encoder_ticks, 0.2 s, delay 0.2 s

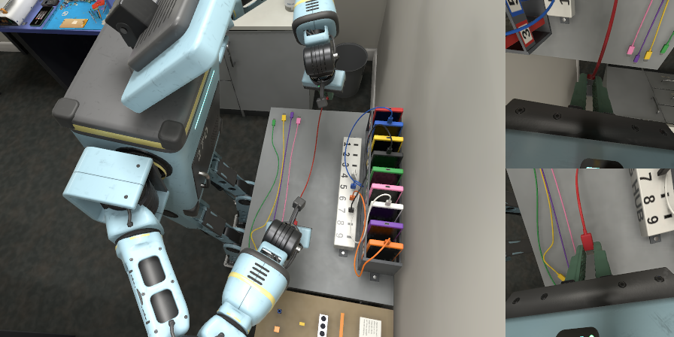R joints 93 59 -106 128 77 -51 -19, 333 -170 104, 1 40 -92, 100 -4 0, 14. L joints 116 46 -112 126 80 -88 -19, 383 245 192, 11 26 -96, -99 16 -7, 11. Torso joints 491. Base. Camera 425 -454 1025, -23 44 -87, 97 20 -16
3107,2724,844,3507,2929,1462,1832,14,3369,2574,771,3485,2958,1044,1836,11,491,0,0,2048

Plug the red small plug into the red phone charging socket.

3046,2676,876,3446,2977,1588,1770,0,3375,2655,864,3384,3101,1131,1683,0,491,0,0,2048
